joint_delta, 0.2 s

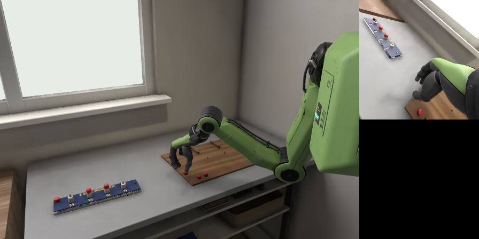R joints 5 17 122 -93 28, 477 -262 68, 0 0 -100, 91 -41 0, 26, tips 15 26 124, 24 68 125, 6 67 126, -10 40 66. Torso joints 641. Base. Camera 259 518 538, 26 -90 -34, -96 -27 -1

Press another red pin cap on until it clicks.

R497502503500502501t500500500i500500500m500499500r500500500 B484500467
